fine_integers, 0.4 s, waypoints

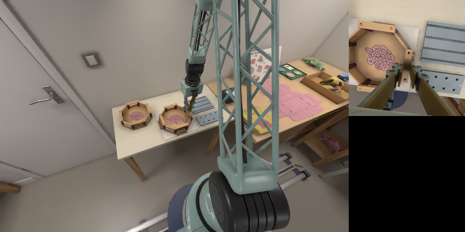R 611 -148 98, 0 0 -100, 1 -100 0, 19. Camera 51 183 807, 59 -23 -78, -36 -93 0
61108,-14771,9800,-31393,-85,28,1880

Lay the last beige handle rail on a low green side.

61090,-14762,8941,-31395,-86,10,9
